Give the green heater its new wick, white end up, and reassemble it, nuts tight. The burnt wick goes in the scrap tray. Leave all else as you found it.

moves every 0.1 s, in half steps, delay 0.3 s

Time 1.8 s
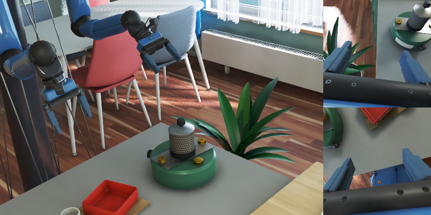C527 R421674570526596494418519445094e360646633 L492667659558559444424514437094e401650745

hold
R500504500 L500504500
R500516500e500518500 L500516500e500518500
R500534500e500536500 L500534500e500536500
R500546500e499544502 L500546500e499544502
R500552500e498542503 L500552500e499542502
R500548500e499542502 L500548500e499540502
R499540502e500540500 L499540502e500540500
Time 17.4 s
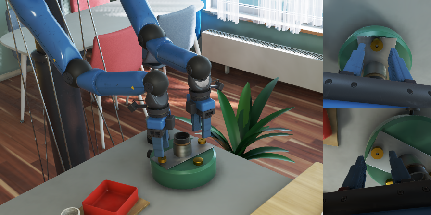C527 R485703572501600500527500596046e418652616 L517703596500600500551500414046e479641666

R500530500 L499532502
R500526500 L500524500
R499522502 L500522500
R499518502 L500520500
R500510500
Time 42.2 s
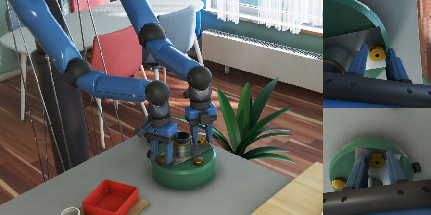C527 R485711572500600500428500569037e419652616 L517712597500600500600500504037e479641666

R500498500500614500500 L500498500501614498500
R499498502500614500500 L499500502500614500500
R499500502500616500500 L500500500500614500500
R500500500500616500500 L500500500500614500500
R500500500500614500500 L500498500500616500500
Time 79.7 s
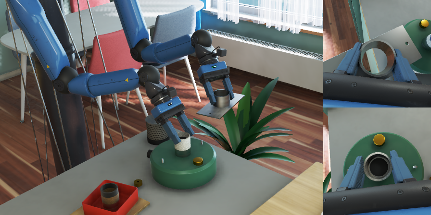C527 R503700582546575452427500431060e402666637 L537687622525573437407500463059e465669709

R496492502
R486470512
R473450518500502500500 L495498497
R448446505500508500500 L477498477500506500500
R422456482500512500500 L456498455500512500500
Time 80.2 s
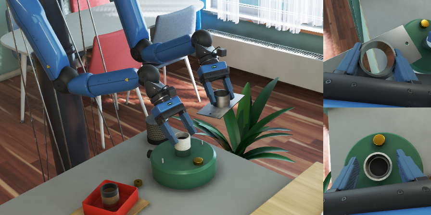C527 R502697583546575452427500431072e401667638 L537687622525573437407500463059e465669709

R406476459500518500500 L438496435500516500500
R400496445502522501500 L426496421500520500500
R397502438502524501500 L422498416500520500500
R399502439500522500500 L422498419500520500500
R399502442499522502500 L426496421499522502500
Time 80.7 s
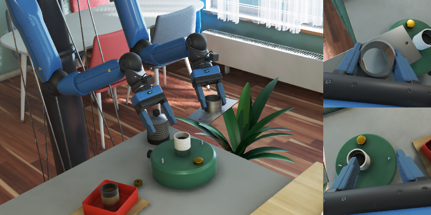C527 R482688576539575447419501441072e390670640 L525687608518573434403500474059e465668704

R403502447499522502500 L426498424499522502500
R422502458500518500500 L433500432498518499500
R446500470500514500500 L446504445498514499500
R473500483 L468514466500510500500
L488520486
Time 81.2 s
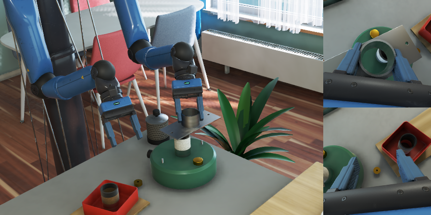C527 R456689561528575440409501458072e380672641 L505688586505573432400500493059e464664693

R500498500 L498512499
R500498503
hold
hold
hold
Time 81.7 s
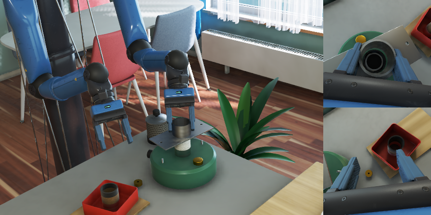C527 R453689558526575439408500461072e379672642 L501691581502573432400500497059e464663691

hold
L500502500
L500506500
L499508502
L499508502
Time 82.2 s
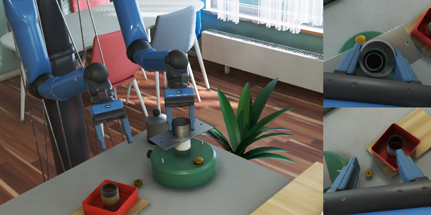C527 R453689558526575439408500461072e379672642 L501691581502573432400500497059e464663691

L500510500
L500510500
L500510503
L500514503
L500498500
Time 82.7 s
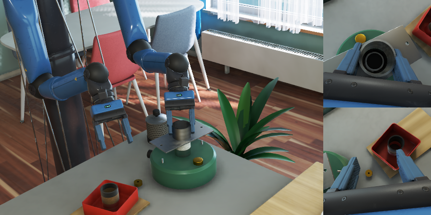C527 R453689558526575439408500461072e379672642 L501694581502573432400500497059e464663691

hold
hold
hold
L499498502
hold
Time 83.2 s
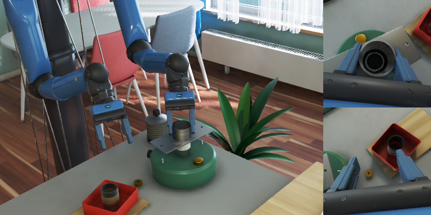C527 R453689558526575439408500461072e379672642 L501694581502573432400500497059e464663691

L499496502
L500490503
L500486503
L500488500
hold
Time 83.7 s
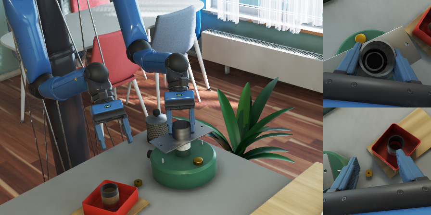C527 R453689558526575439408500461072e379672642 L501693581502573432400500497059e464663691

hold
hold
L500502500499498502500
L500506500
L500508503498498499500
L500508503
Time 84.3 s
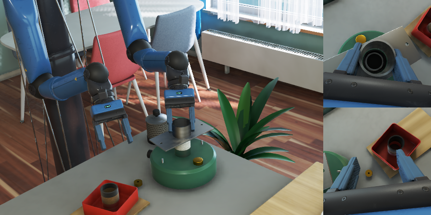C527 R453689558526575439408500461072e379672642 L501692581502573432400500497059e464663691

L499508502
L499510502
L500498500500500500500
hold
hold
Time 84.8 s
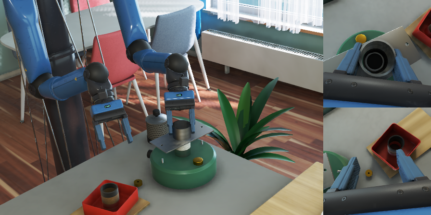C527 R453688559526575439408500461072e379672642 L501693581503572431400500496059e463664692

hold
L499498502
hold
hold
L500492500
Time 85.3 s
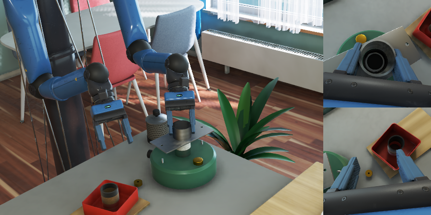C527 R453689558526575439408500461072e379672642 L501694581503572431400500496059e464664691

L500484500502500501500
L500486500
hold
hold
L499498502
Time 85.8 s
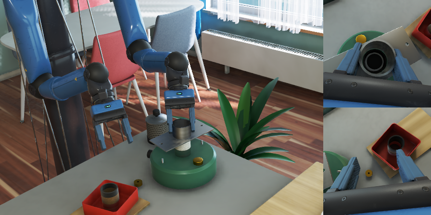C527 R453689558526575439408500461072e379672642 L501692581502573432400500496059e464663691

L500502503
L500508503500498497500
L499510502
L499510502
L500516503
L500520503
L500500500503500500500
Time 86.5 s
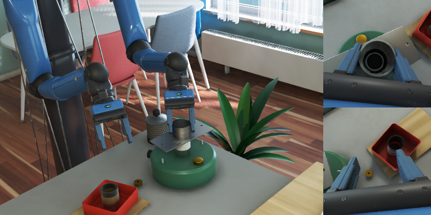C527 R453688559526575439408500461072e379672642 L501692581504572431400501495059e463664692

hold
hold
hold
hold
hold
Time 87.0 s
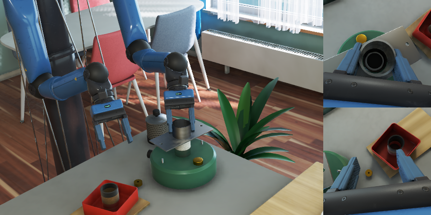C527 R453689558526575439408500461072e379672642 L501693581504573431400501495059e463664691

L500498503500500500500
L502502501
L502506501
L500506500
L499506502
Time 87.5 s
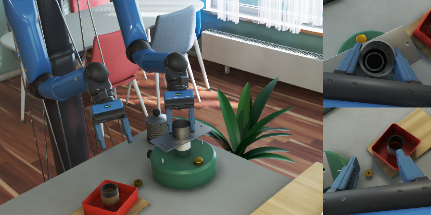C527 R453688559526575439408500461072e379672642 L501693581504573431400501495059e463664691

L499508502
hold
hold
hold
hold
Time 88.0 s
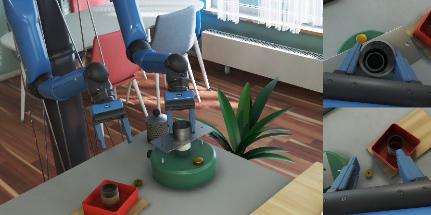C527 R453688559526575439408500461072e379672642 L501694581504572431400500495059e463664692

L499508502
L499508504
L500508503
L502508501
L503508500
